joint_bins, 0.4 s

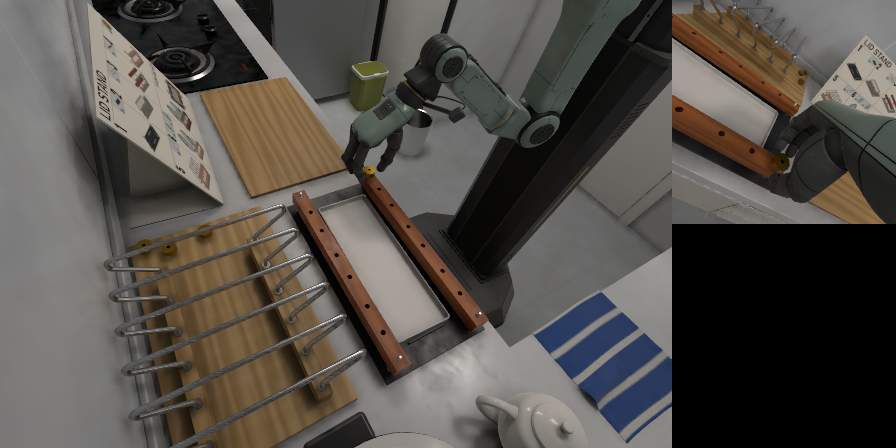R joints 12 -11 137 6 -90 -8, 457 -42 72, -1 0 -100, 100 -5 -1, 36, tips 19 29 148, 30 84 150, 8 84 150, -13 49 80. Torso joints 625. Base. Camera 834 435 620, -33 -52 -79, -89 44 9

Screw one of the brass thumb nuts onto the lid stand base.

158 144 114 191 100 39 81 128 128 128 128 128 128 128 128 128 128 128 128 128 128 128 128
